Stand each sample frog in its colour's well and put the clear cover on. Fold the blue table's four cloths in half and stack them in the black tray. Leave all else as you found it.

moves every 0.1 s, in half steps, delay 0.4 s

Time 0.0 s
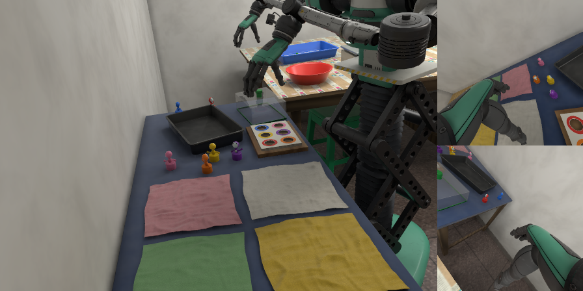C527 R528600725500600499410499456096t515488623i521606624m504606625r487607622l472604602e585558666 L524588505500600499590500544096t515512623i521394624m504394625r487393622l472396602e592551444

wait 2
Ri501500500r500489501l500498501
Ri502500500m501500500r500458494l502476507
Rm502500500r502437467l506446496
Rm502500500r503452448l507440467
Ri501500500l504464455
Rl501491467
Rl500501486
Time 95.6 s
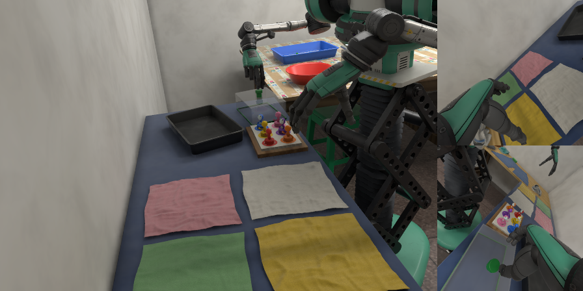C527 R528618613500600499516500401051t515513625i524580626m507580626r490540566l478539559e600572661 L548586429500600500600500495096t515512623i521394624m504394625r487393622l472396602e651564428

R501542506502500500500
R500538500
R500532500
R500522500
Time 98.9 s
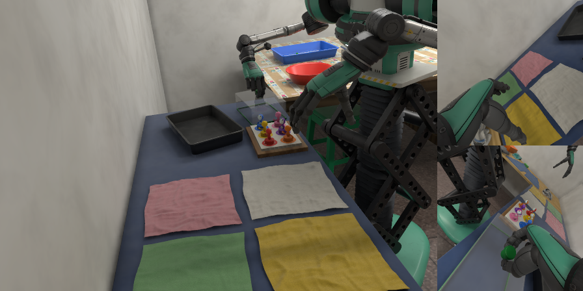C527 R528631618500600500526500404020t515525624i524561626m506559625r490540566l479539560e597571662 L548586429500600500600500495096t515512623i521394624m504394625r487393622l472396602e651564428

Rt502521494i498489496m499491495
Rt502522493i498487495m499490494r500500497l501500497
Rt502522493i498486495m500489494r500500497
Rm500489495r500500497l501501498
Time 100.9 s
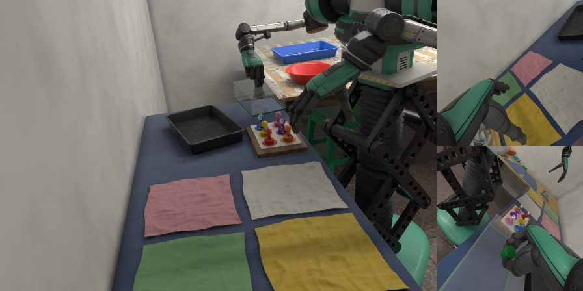C527 R528618618500600500527500404013t515528624i524558626m506554625r490542556l478542551e597570662 L548586429500600500600500495096t515512623i521394624m504394625r487393622l472396602e651564428

R508496428500504500500
R508500428498506500500
R510500429498506500500
R510500429500506502500
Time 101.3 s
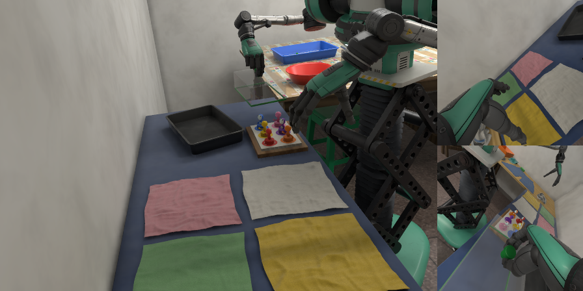C527 R529607613500600501525501403013t515528624i524558626m506554625r490543556l478542551e596569663 L548586429500600500600500495096t515512623i521394624m504394625r487393622l472396602e651564428

R510500429500504502500
R508500428498504502500e463484504
R508500428498506500500
R508500428
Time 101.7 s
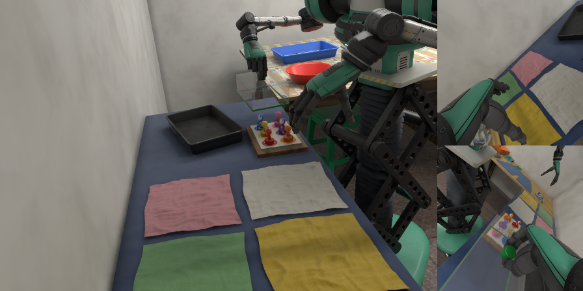C527 R530607599501600501522500402013t515528624i524558626m506554625r490543556l478542551e592569663 L548586429500600500600500495096t515512623i521394624m504394625r487393622l472396602e651564428

R508500428500506500500
R508500428498506502500
R508500428498506502500
R508498430498504502500
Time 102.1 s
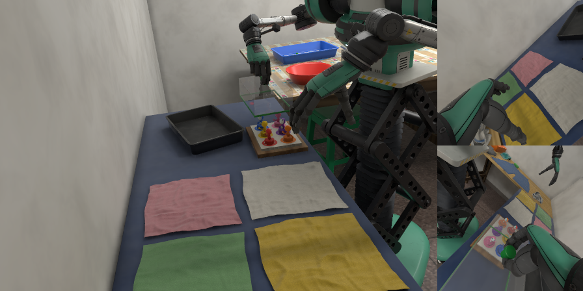C527 R532608584500600501519501402013t515528624i524558626m506554625r490543556l478542551e584566664 L548586429500600500600500495096t515512623i521394624m504394625r487393622l472396602e651564428

R508498432
R509498439498504502500
R507500448
R506498456500504500500
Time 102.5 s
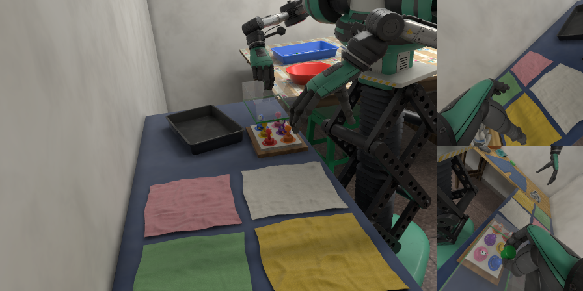C527 R534608570500600501515501401013t515528624i524558626m506554625r490543556l478542551e572560663 L548586429500600500600500495096t515512623i521394624m504394625r487393622l472396602e651564428

R504498464
R503498472498502500500
R501500480i497484494m500491496
R500498488
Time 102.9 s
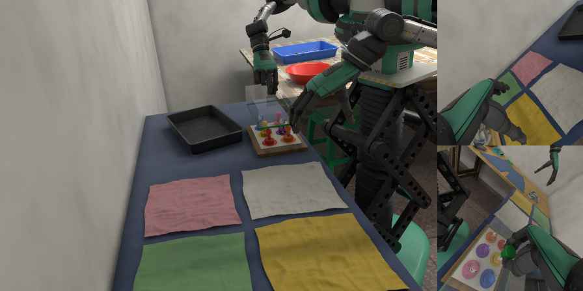C527 R535608558500600501513501401013t515528624i524558626m506554625r490543556l478542551e556543659 L548586429500600500600500495096t515512623i521394624m504394625r487393622l472396602e651564428

hold
hold
hold
hold
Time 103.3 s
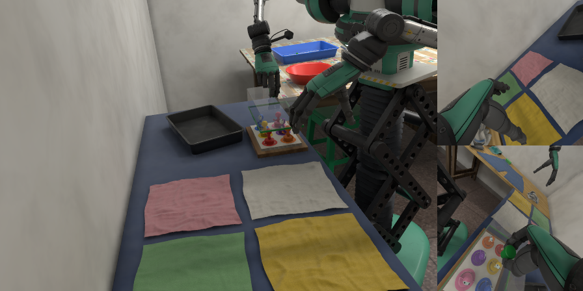C527 R536608553500600501511501401013t515528624i524558626m506554625r490543556l478542551e547529652 L548586429500600500600500495096t515512623i521394624m504394625r487393622l472396602e651564428

hold
R500502500
R500506502498502500500
R497512506494502499500
R495516505492502501500
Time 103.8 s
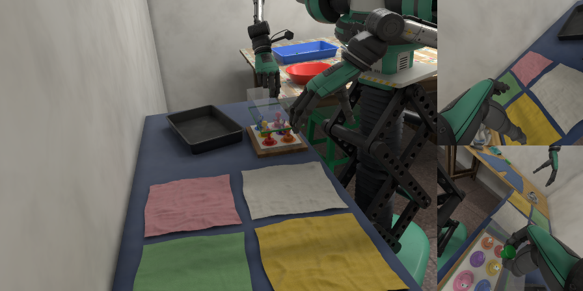C527 R536608552500600500511500401013t515528624i524558626m506554626r490543556l478542551e546528651 L548586429500600500600500495096t515512623i521394624m504394625r487393622l472396602e651564428

R495520505490502500500
R497524506492502501500
R499526504494502499500
R500526502
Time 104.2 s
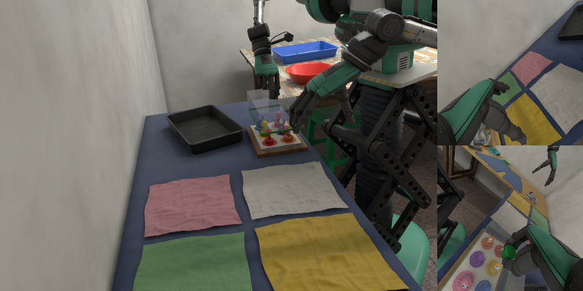C527 R535610552500600498510498401013t515528624i524558626m506554626r490543556l478542551e547529652 L548586429500600500600500495096t515512623i521394624m504394625r487393622l472396602e651564428

R500528500
R500528500
R500522498
R500518500
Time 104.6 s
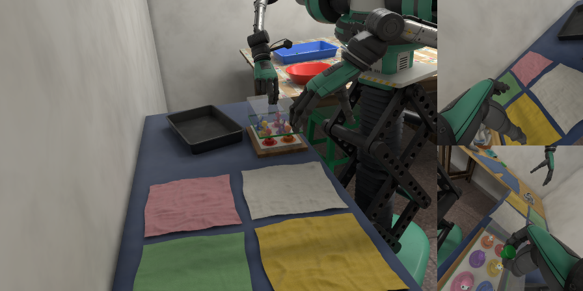C527 R535616553500600493509493401013t515528624i524558626m506554626r490543556l478542551e548533654 L548586429500600500600500495096t515512623i521394624m504394625r487393622l472396602e651564428

R500512500
R502508500
hold
hold
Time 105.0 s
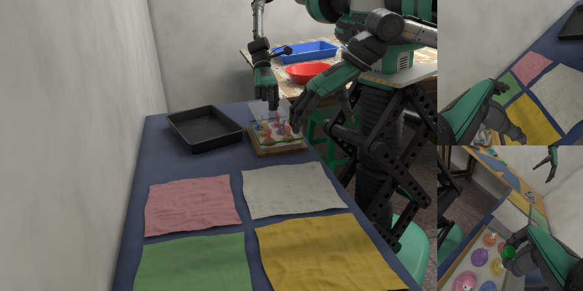C527 R534621553500600493508493401013t515528624i524558626m506554626r490543556l478542551e544531650 L548586429500600500600500495096t515512623i521394624m504394625r487393622l472396602e651564428

R500498500
Rt504522493i496483493m499492496
hold
hold
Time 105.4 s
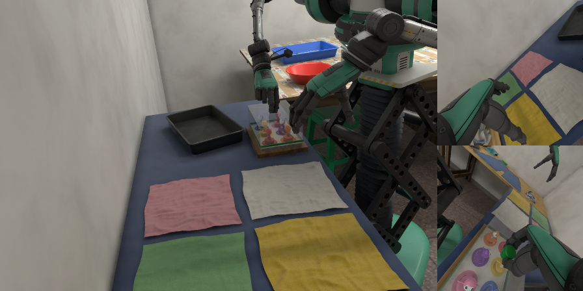C527 R534623553500600493508493401013t515528624i524558626m506554626r490543556l478542551e543531649 L548586429500600500600500495096t515512623i521394624m504394625r487393622l472396602e651564428

hold
R500502498504498501500
R500504498
R500506498
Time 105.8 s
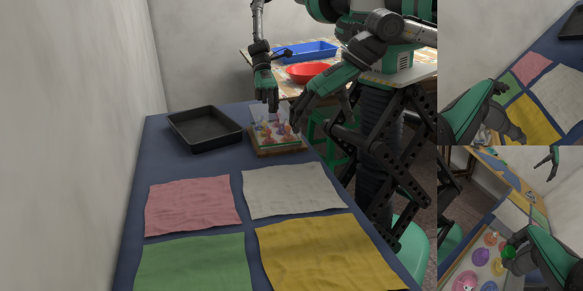C527 R534623553500600493508493401013t515528624i523558626m505554625r490543556l478542551e543531649 L548586429500600500600500495096t515512623i521394624m504394625r487393622l472396602e651564428

R500506500
R500508500t502522493
R500498500
hold
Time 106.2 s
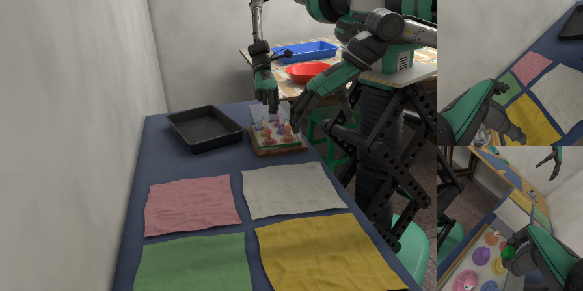C527 R534624553500600495509495401013t516528624i523558626m505554625r490543556l478542551e541529647 L548586429500600500600500495096t515512623i521394624m504394625r487393622l472396602e651564428

R500498500
hold
hold
Rt501521493
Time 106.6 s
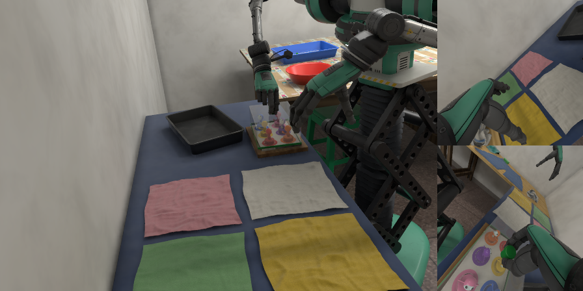C527 R534624553500600495509495401013t515528624i523558626m505554625r490543556l478542551e541529646 L548586429500600500600500495096t515512623i521394624m504394625r487393622l472396602e651564428

hold
R502498500500498500500
R502498500502496500500
R502498500502494500500
R500498500502492500500
hold
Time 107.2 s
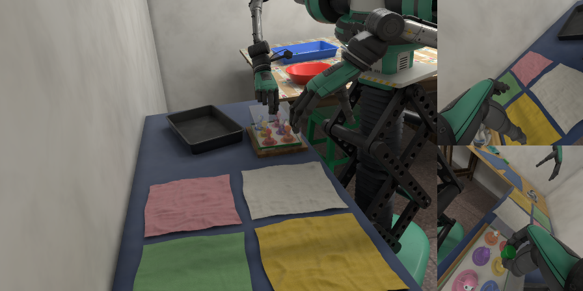C527 R534624553500600495509495401013t515528624i523558626m505554625r490543556l478542551e541529647 L548586429500600500600500495096t515512623i521394624m504394625r487393622l472396602e651564428

R500498500502496500500
hold
R502496498500498500500
hold
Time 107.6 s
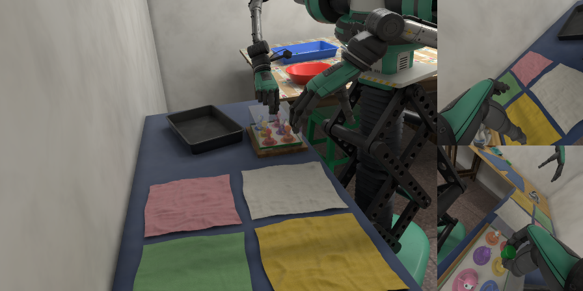C527 R534624553500600495513495401013t515528624i523558626m505554625r490543556l478542551e541529646 L548586429500600500600500495096t515512623i521394624m504394625r487393622l472396602e651564428

hold
hold
R500498502
R500498502498502500500
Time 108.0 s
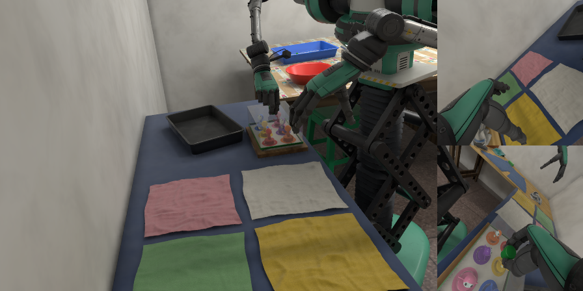C527 R534624553500600496515496401013t515528624i523558626m505554625r490543556l478542551e540529646 L548586429500600500600500495096t515512623i521394624m504394625r487393622l472396602e651564428

R500500502
R500502500
R500504500t500521494m501493497
R500506500
R500506500500502500500
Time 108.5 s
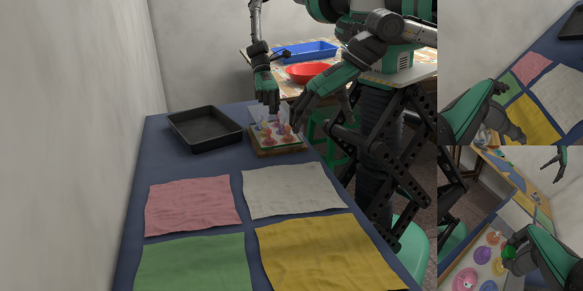C527 R535624553500600495515495401013t514528624i523558626m505554625r490543556l478542551e541530646 L548586429500600500600500495096t515512623i521394624m504394625r487393622l472396602e651564428

R500506500
R500506500
R502506500
R502506500
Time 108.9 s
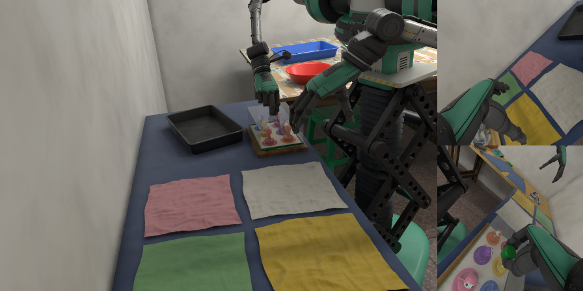C527 R535625553500600495514495401013t514528624i523558626m506554626r490543556l478542551e540530646 L548586429500600500600500495096t515512623i521394624m504394625r487393622l472396602e651564428

R500498500
hold
hold
R502498500
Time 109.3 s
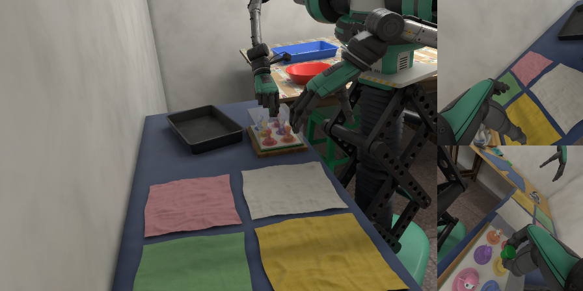C527 R534627553500600495513495401013t514528624i523558626m506554626r490543556l478542551e539530645 L548586429500600500600500495096t515512623i521394624m504394625r487393622l472396602e651564428

hold
hold
R502500500
R502502500
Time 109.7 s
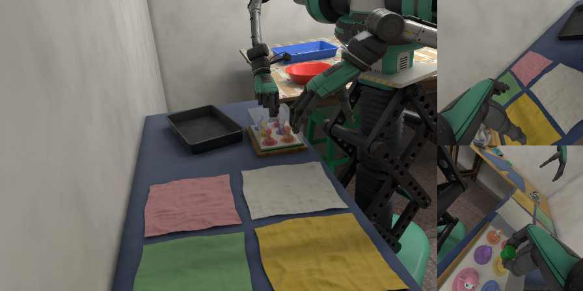C527 R534627553500600495513495401013t514528624i523558626m507554626r490543556l478542551e539530645 L548586429500600500600500495096t515512623i521394624m504394625r487393622l472396602e651564428

hold
hold
R500498500
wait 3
R500500500t501519494i498486494m499494496
Rt500508498i499494498m500497499
Rt500499500i500501500m500501500
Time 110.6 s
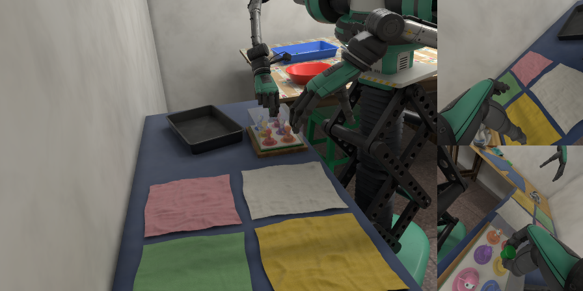C527 R534627553500600495513495401013t514528624i523558626m507554626r490543556l478542551e539530645 L548586429500600500600500495096t515512623i521394624m504394625r487393622l472396602e651564428

hold
Rt500498500i499501500m500502500
Rt500498500i499502500m500503500
Rt500496500i499505500m500505500
Rt500490500i500512499m500515499r500500503l500499501
Rt500484500i501515499m500518500r500498506l501498505
Rt500480499i501515499m500518500r500499504l500498504
Rt501483499i501509500m500510500r500498505
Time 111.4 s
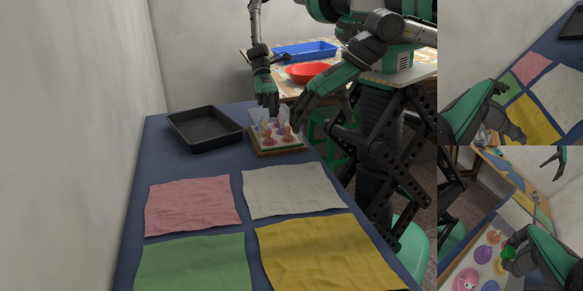C527 R534627553500600495513495401018t515525624i523561626m506557626r490543556l478542551e539530645 L548586429500600500600500495096t515512623i521394624m504394625r487393622l472396602e651564428

Rt501488499l501499503
Rt500498500r500498503l501499503
Rt500504501r500500502
Rt499507501r500500502l500500502
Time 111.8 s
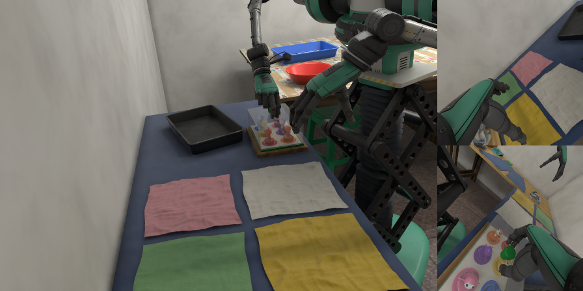C527 R534627553500600495513495401051t515511624i523577625m506576626r490542561l478540555e539530645 L548586429500600500600500495096t515512623i521394624m504394625r487393622l472396602e651564428

Rt500508501
Rt500507500
Rt500506500
hold
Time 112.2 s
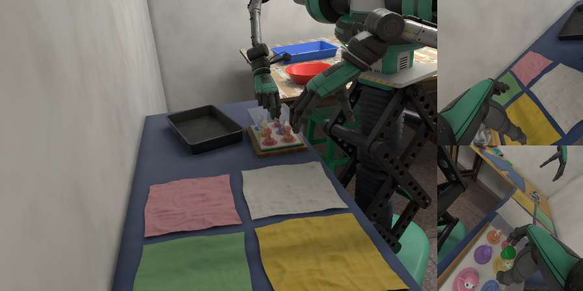C527 R534627553500600495513495401064t515502624i524580626m506580625r490540565l479538558e539530645 L548586429500600500600500495096t515512623i521394624m504394625r487393622l472396602e651564428

Rt500503500
hold
hold
R502496500
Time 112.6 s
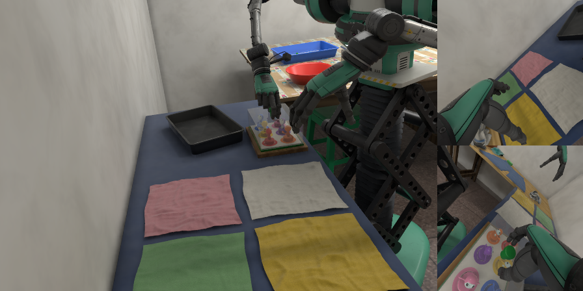C527 R534627553500600495513495401056t515509624i524580626m506580625r490540566l479538559e539530645 L548586429500600500600500495096t515512623i521394624m504394625r487393622l472396602e651564428

R502490500
R500480498502500500500t500500501
R498468498t499500500
R498456500502502500500t500501500
R498448500502504498500t500503500
R498440500504504499500t500502500
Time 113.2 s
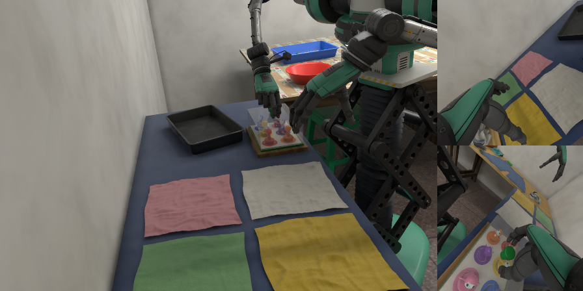C527 R535626553500600495513495401054t515511624i524580626m506580625r490540566l479538559e540530646 L548586429500600500600500495096t515512623i521394624m504394625r487393622l472396602e651564428

R498436500504502501500
R498440500504502501500
R500450500504502501500
R500464500
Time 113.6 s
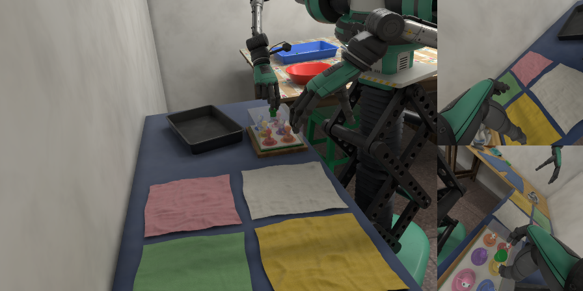C527 R534617553501600497512497401053t515513625i524580626m506580625r490540566l479538559e544529649 L548586429500600500600500495096t515512623i521394624m504394625r487393622l472396602e651564428

R500476500502500498500
R498488500
R498494500
hold
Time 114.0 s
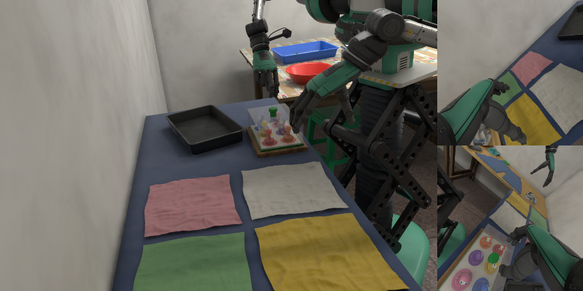C527 R534606553500600499511499401052t515513625i524580626m506580625r490540566l479538559e548530653 L548586429500600500600500495096t515512623i521394624m504394625r487393622l472396602e651564428

hold
hold
R498500502500504500500
R495502507502508498500
R490502512503514494500
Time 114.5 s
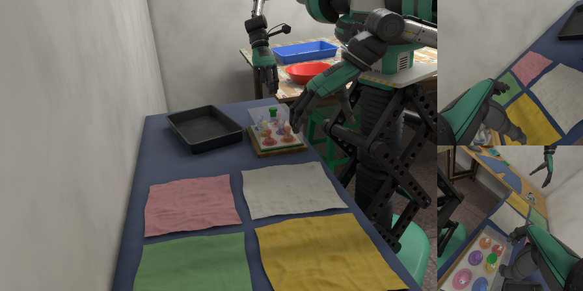C527 R534603553501600500511500401052t515513625i524580626m506580625r490540566l479538559e549530654 L548586429500600500600500495096t515512623i521394624m504394625r487393622l472396602e651564428

R485504516503520492500
R481506517502526490500e518520513
R480508519504530489500
R480508519505534485500
R481512517503538480500
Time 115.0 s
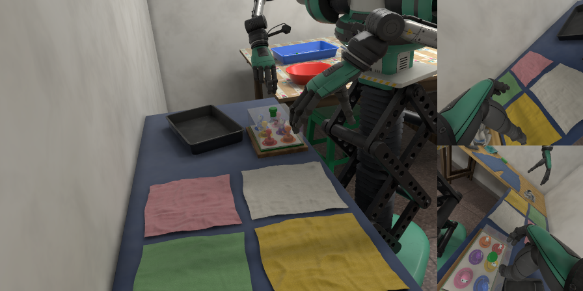C527 R533604554502600501506501400052t515513625i524580626m506580625r490540566l479538559e550531655 L548586429500600500600500495096t515512623i521394624m504394625r487393622l472396602e651564428

R483514513502542478500e522556512
R487516506502542474500e517564507
R491518494503542472500
R495520481503542472500
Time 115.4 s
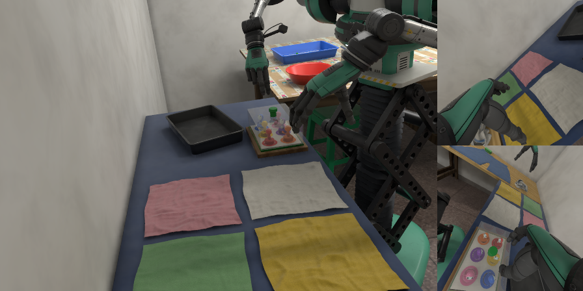C527 R530605557511599502486503401052t515513625i524580626m506580625r490540566l479538559e553537657 L548586429500600500600500495096t515512623i521394624m504394625r487393622l472396602e651564428

R501522470503542470500e496574479
R507520457503540468500e485568469
R512518441503536468500e476572453
R517514428507534471500e467572442
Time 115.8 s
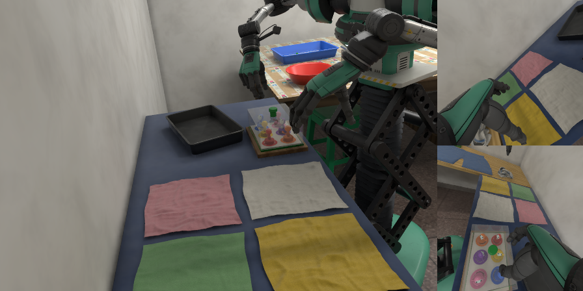C527 R528608558529596497460509409052t515513625i524580626m506580625r490540566l479538559e556549659 L548586429500600500600500495096t515512623i521394624m504394625r487393622l472396602e651565428

R520510418508530475500e459564430
R524504411512528480500e453550421
R528502407515526484500e446540412
R530494406518524489500e442524403
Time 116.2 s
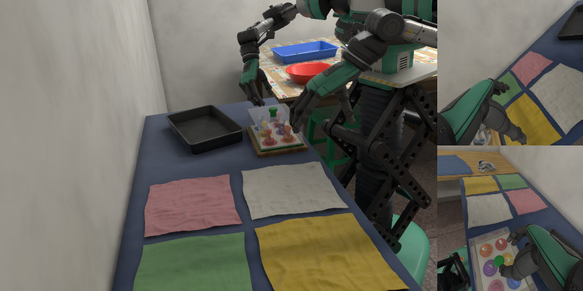C527 R530612550547588489441523423052t515513625i524580626m506580625r490540566l479538559e554564653 L548586429500600500600500495096t515512623i521394624m504394625r487393622l472396602e651564428

R532494410521522497500e440510398
R527490413521520506500e443494397
R524490421520522512500e447480397
R520488430519522518500e450470400
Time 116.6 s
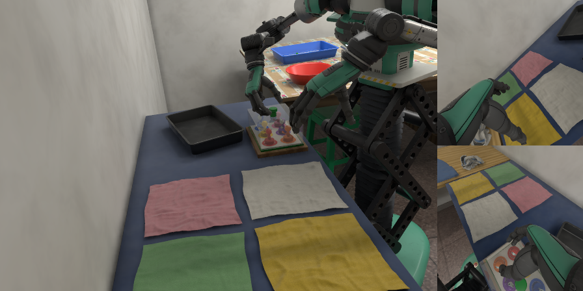C527 R535613532558580486432538438052t515513625i524580626m506580625r490540566l479538559e545575637 L548586429500600500600500495096t515512623i521394624m504394625r487393622l472396602e651564428

R514486440518522525500e457462405
R507486448515522529500e463452408
R500484455511522532500e472446416
R494484462508520534500e476444425
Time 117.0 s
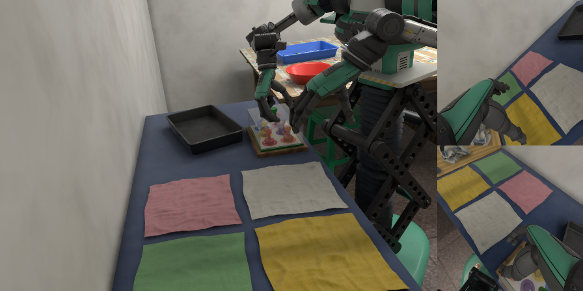C527 R540612515555583490423545454052t515513625i524580626m506580625r490540566l479538559e533575617 L548586429500600500600500495096t515512623i521394624m504394625r487393622l472396602e651564428

R489482468504520535500e483446432
R486482475502518535500e490450439
R485480479500516533500e495454448
R485482483499512528500e497458459
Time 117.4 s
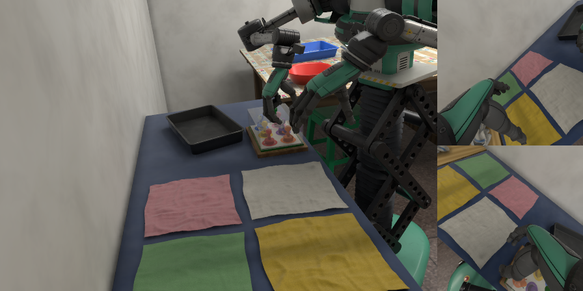C527 R541610505537593493410533472052t515513625i524580626m506580625r490540566l479538559e525566599 L548586429500600500600500495096t515512623i521394624m504394625r487393622l472396602e651564428

R486484487498510522500e497462469
R489488492499508516500e500476476
R493490495498504512500e501484484
R496496497499502506500
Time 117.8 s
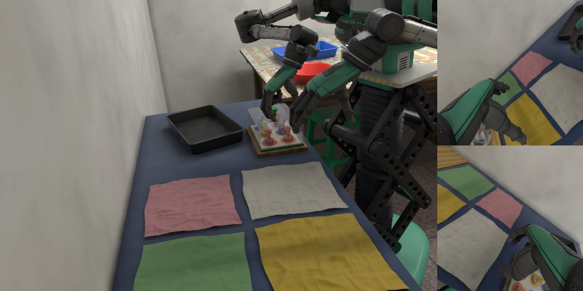C527 R537607499512599492402511484052t515513625i524580626m506580625r490540566l479538559e522556586 L548586429500600500600500495096t515512623i521394624m504394625r487393622l472396602e651564428

hold
hold
hold
Lr500502500
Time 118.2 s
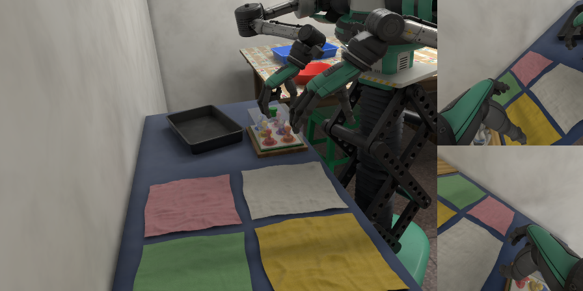C527 R534604497499600491401498490052t515513625i524580626m506580625r490540566l479538559e522550581 L548586429500600500600500495096t515512623i521394624m504394625r487393622l472396602e651564428

Li501500500m501500500r500520501l501508504
Li502500500r501552487l503537506
Li502500500m502500500r502561457l507560486
Lr502539448l506551460
Lr502512463l507523456
Lr501501489l501504475
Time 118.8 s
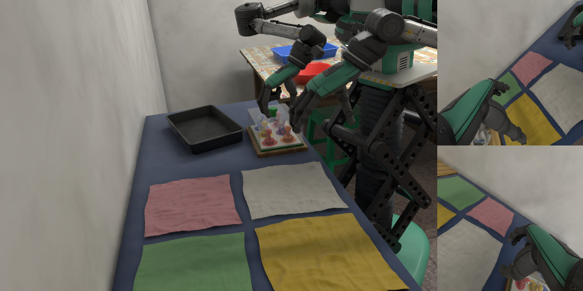C527 R534604497498600491401498490052t515513625i524580626m506580625r490540566l479538559e522550581 L548586429500600500600500495096t515512623i521394624m504394625r488400622l472398603e651564428

Lr500500498l500500492
Lt500498501i500506501m500503500r500499497l500499495
R500504502 L497506504t500492501i500511501m500508500
R500510502 L497512506t500489501i501514500m500512500r500500498l500500498
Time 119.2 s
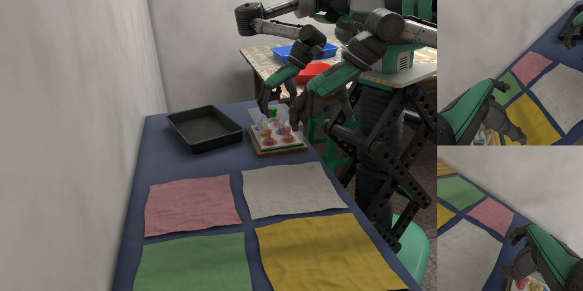C527 R534604497498600491401498490052t515513625i524580626m506580625r490540566l479538559e522550581 L548586429500600500600500495096t515512623i523394624m506394625r490460571l479461571e651564428

R500518500 L494524511502500500500t500487501i501512500m500512500
R500522500 L490532512502498500500t500488500i500512500m500512500
R500530500 L487544518504498501500t500488500i500506500m500512500
R500538502 L484550522504498501500t500490500i500505500m500506500
